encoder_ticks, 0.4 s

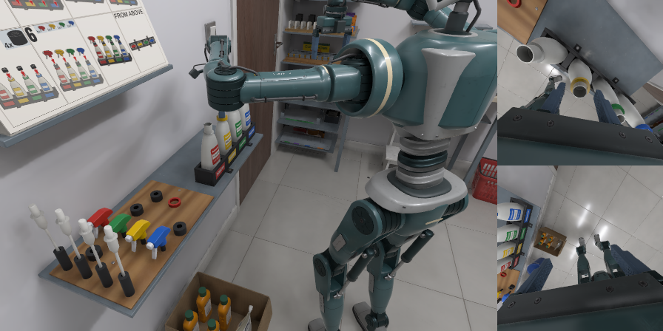R joints 113 2 -87 78 -68 98 -101, 411 69 355, 0 0 -100, 0 -100 0, 110. L joints 79 83 -74 99 89 -96 91, 396 474 203, -1 1 -100, 96 -26 -1, 54. Torso joints 480. Base. Camera -511 702 611, 78 -28 -56, -33 -94 1
3337,2067,1062,2936,1275,3166,896,110,2950,2995,1202,3179,3063,957,3078,54,480,0,0,2048

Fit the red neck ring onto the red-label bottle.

3337,2067,1062,2936,1275,3166,897,110,2987,2996,1166,3110,3060,959,3000,54,479,0,0,2048
